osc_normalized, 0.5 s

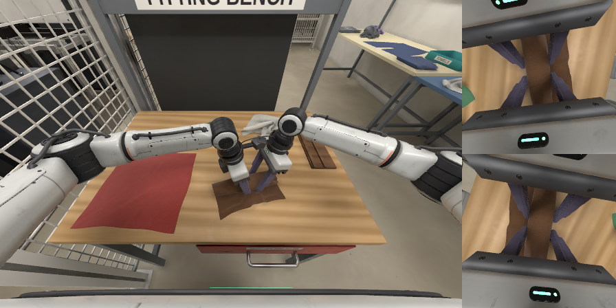R 454 -93 877, -7 25 -97, 96 26 0, 63. L 441 -47 878, 7 -25 -97, -97 -26 0, 63. Base. Head 0 49. Camera 148 0 1369, 66 0 -75, 0 -100 0

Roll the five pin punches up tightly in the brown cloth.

[0.020, 0.006, 0.002, 0.000, -0.003, -0.007, 0.17, 0.019, 0.009, -0.005, 0.001, -0.003, 0.003, 0.16, 0.000, 0.000, 0.000, 0.000, 0.000]
